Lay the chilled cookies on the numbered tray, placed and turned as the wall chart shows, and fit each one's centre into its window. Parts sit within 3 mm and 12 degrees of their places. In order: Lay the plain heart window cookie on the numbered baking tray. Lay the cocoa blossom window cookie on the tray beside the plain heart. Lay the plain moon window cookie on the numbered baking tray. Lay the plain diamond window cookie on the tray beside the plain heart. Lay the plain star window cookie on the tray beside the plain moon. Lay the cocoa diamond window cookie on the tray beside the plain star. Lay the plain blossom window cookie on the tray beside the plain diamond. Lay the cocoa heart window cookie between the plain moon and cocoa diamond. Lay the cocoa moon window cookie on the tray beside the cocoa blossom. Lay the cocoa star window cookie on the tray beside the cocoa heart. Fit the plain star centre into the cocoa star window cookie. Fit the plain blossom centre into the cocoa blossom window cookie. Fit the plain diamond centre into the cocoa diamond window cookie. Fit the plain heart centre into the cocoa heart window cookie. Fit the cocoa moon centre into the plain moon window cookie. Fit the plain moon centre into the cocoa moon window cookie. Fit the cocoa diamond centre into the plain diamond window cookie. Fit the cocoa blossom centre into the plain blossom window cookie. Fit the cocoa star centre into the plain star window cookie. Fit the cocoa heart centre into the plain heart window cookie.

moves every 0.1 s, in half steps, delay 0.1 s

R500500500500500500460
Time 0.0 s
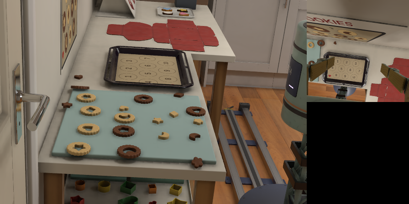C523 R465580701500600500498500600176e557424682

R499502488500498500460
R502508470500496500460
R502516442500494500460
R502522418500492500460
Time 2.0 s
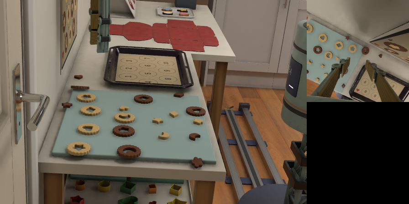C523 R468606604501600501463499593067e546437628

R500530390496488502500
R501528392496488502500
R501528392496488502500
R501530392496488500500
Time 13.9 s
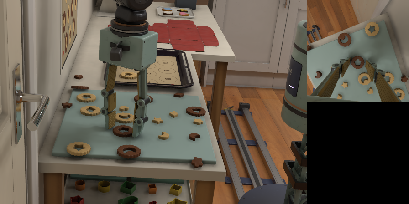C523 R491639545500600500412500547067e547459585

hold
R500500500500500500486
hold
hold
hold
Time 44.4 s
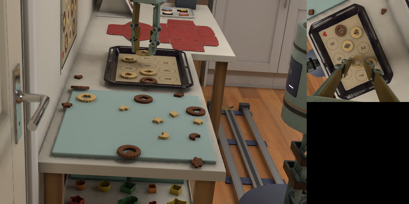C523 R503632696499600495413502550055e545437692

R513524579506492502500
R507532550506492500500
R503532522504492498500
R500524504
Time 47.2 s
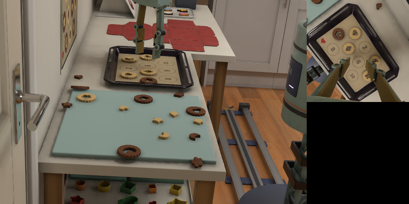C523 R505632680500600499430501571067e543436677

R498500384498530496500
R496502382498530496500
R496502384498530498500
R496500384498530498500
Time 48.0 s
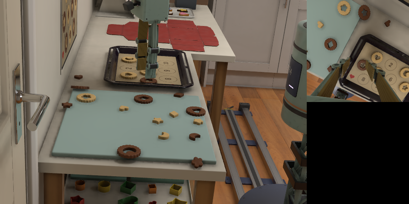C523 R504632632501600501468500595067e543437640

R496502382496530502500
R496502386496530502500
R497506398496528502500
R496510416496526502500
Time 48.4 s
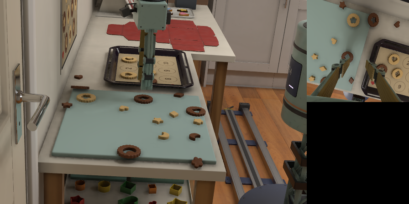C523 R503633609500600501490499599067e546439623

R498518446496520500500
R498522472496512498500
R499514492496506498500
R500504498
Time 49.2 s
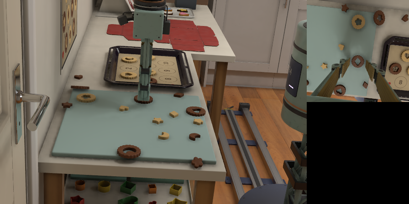C523 R503636601500600500501500600067e544442618

R502518498500502500500
R502512500
R500506500
R500502500
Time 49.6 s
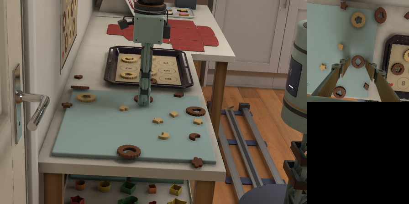C523 R503639601500600500502500600067e543444617

R500500500500500502486
hold
R500500500
hold
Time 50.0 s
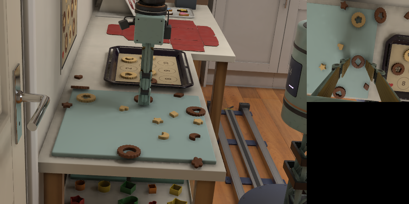C523 R503639601500600500502500600054e543444617

hold
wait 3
R500490500
R500480502
R503470516
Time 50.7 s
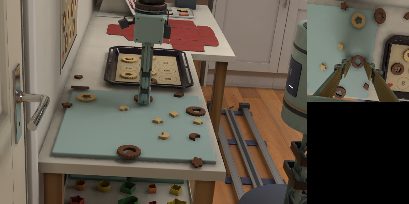C523 R503637601499600500502500600055e544443618

R509468538
R513474567500502498500
R518482591500504498500
R519494603500504498500
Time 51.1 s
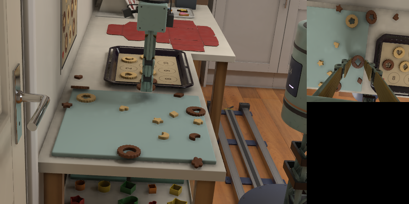C523 R506632614500600500503500600055e546437627

R523496605502504500500
R523500607502504500500
R521502607502504498500
R521500607502504498500
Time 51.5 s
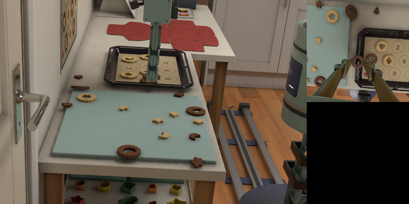C523 R510632636499600498506502600055e545434643

R521500605504504498500
R521500605504504500500
R521500605504504500500
R521500605
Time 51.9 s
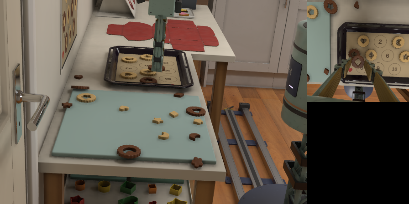C523 R514632658499600498508502600055e545433660

R521500605504504498500
R521502607504504498500
R521500607504504498500
R521504605
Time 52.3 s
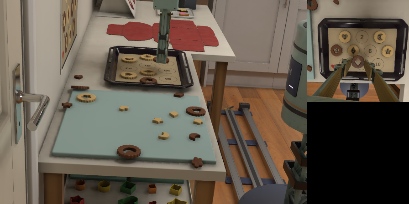C523 R518631680500600498511502599055e547432677

R521508601504504500500
R518518585
R513524567
R507530540504502498500
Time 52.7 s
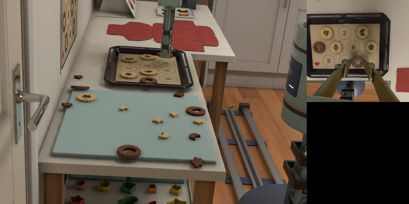C523 R522635698499600499513501599055e547435692

R503528518
R500518504
R498506500
hold
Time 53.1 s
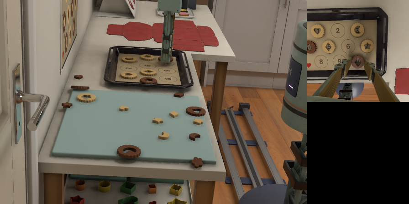C523 R522638700501600500513500599055e544438694

hold
R502508500
R504516500
R502518500
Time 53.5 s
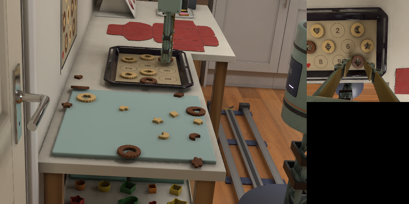C523 R523640700500600500514500599055e543439694

R500512500
R500506500
R500502500500502502506
hold
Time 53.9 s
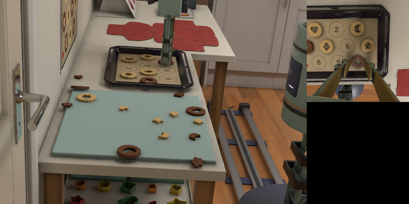C523 R523642700500600500514500599059e542441695

R500500500500500500500
hold
hold
hold
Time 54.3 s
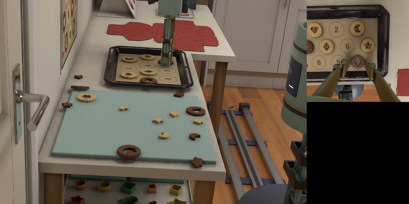C523 R523642700500600500514500599061e542441695

R500492500
R498480498500500500506
R491464487500504502500
R482458471500510502500
R468464442500512502500
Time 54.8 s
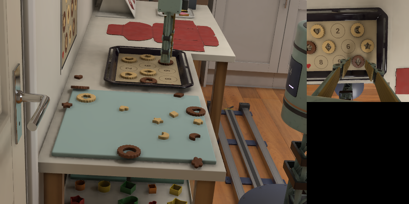C523 R521637698499600500516500599067e546435691

R452476419500512500500
R441490404500512498500
R441496402500512498500
R441502402498514500500
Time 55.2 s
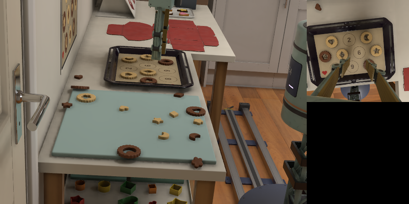C523 R510632679500600502526498597067e544434674

R441502400498514502500
R443502400498514502500
R443500400498514502500
R441500402498514502500
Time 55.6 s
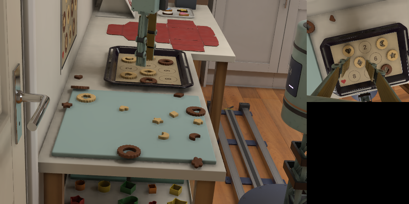C523 R500632661500600503535497594067e541437658

R441500402498516504500
R441502400498516504500
R443502400498518504500
R441502402498518506500
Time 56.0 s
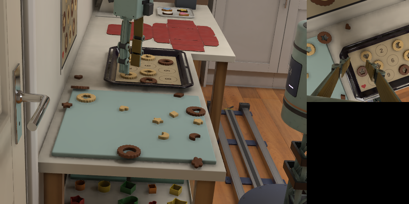C523 R488632640500600504546496589067e538442643

R441502402498518506500
R441502402499518508500
R441502402499520508500
R441500404499520508500
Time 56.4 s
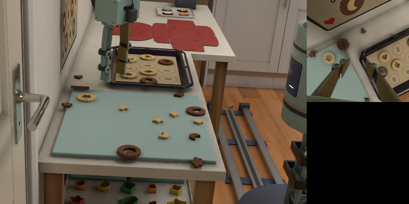C523 R476632620497600506558497582067e536447629

R443502406499520508500
R448506415499518508500
R457508431499516508500
R471516456498514506500
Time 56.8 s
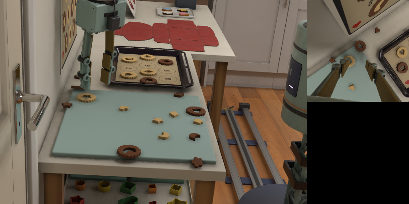C523 R464633599494600508570498571067e534454617

R482520475498510504500
R493514492
hold
R500498502
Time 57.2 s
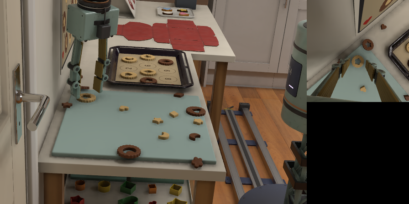C523 R462636596493599508573499568067e533457615

hold
R500502500500500500500
hold
R500504500
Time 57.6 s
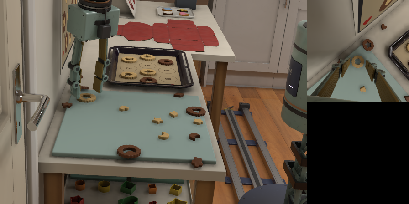C523 R462636596493599508573500568067e533457615

R500510500
R500514500
R500516500
R500510500
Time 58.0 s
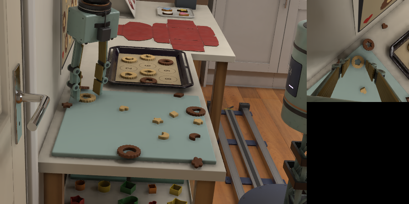C523 R462638596493599508573500568067e532458615

R500506500
hold
R500502500500500500486
hold
R500500500
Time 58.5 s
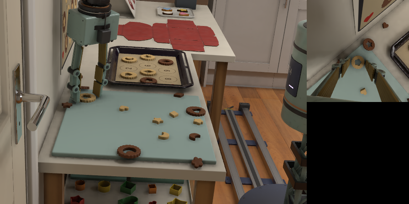C523 R462639596493599508573500568067e532459614

hold
hold
hold
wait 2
R500490500
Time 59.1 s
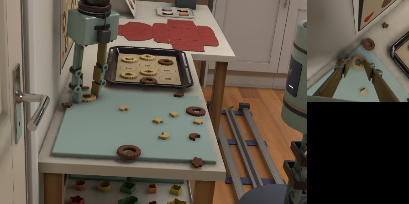C523 R462639596493599508573500568055e532459614

R504480502
R513468511500492502500
R524464524500482504500
R542468551500474502500
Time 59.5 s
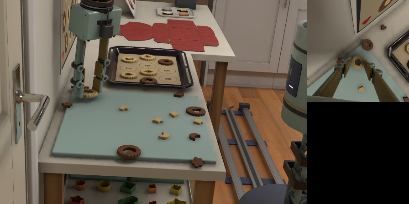C523 R464633598491599507569501572055e535453617

R557478572502468498500
R566490586502466496500
R568496590502468496500
R568500592504468496500
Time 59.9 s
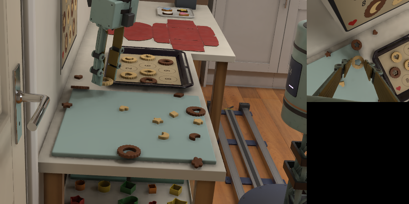C523 R478631618489599505547501588055e540443627

R566502590504468494500
R566500590504470494500
R566500590502472496500
R568500590502472496500
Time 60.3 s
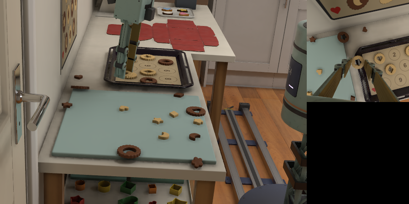C523 R490631634489599504529500596055e543437640

R568500590502472496500
R566500590502474496500
R566500590502476498500
R564500586502478498500
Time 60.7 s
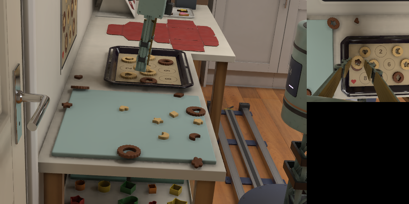C523 R504631653489599501509500600055e545433654

R562500582502478498500
R560500582502480498500
R560504586502480498500
R553514577502482498500
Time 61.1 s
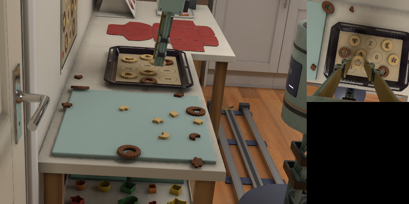C523 R518631670488599499493500600055e547431670

R542526563502486498500
R523530539502488498500
R505528520502490498500
R496518506504494498500
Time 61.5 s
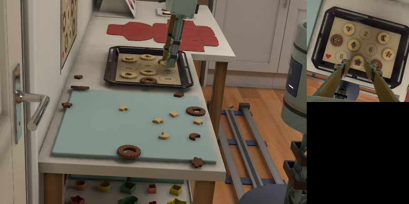C523 R524637679489599497483501599055e543436680

hold
R498498500502500498500
hold
hold
